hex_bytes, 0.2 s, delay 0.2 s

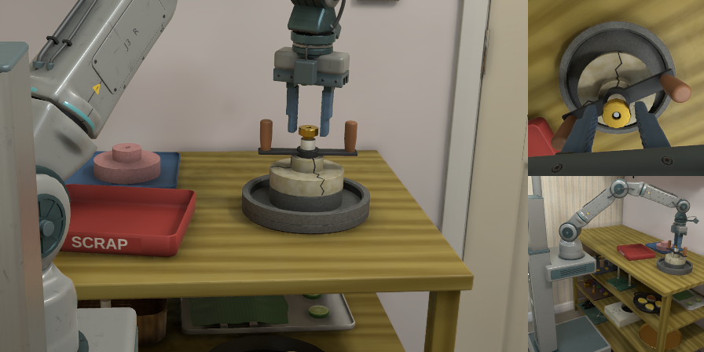R 81 375 1361, -1 100 1, 95 1 -32, 42. Base. Camera 519, 1 32 95, 100 -2 0

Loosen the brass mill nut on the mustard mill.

7FA7F88038027FE80FFB2800800800
